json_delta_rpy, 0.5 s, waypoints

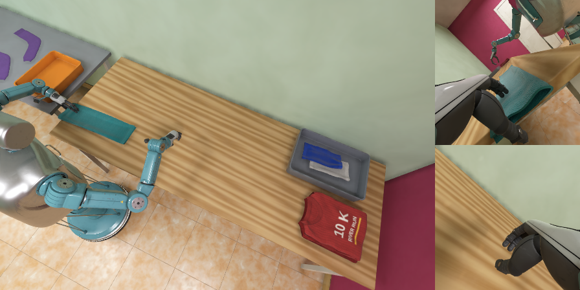R 623 -326 123, 15 1 -99, 98 9 15, 31, tips 15 24 124, 21 70 126, 4 70 125. L 384 405 5, 11 -41 -91, -25 87 -42, 88, tips 15 5 124, 21 -98 125, 4 -99 125. Base. Camera 263 -820 1296, 39 22 -90, 62 -78 8

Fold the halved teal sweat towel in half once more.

{"right": {"position": {"x": 0.1, "y": 0.0, "z": -0.1}, "grip": 0.33, "thumb": {"thumb_x": 0.0, "thumb_y": 0.6, "thumb_z": 0.2}, "index": {"index_x": 0.1, "index_y": 0.5, "index_z": 0.1}, "middle": {"middle_x": 0.0, "middle_y": -0.8, "middle_z": -0.5}}, "left": {"position": {"x": 3.9, "y": -21.4, "z": 0.3}, "rotation": {"roll": 0.1, "pitch": 0.1, "yaw": 0.0}, "thumb": {"thumb_x": 0.1, "thumb_y": 0.0, "thumb_z": 0.0}, "index": {"index_x": -0.1, "index_y": -0.1, "index_z": 0.0}, "middle": {"middle_x": 0.2, "middle_y": -0.3, "middle_z": -0.1}}}
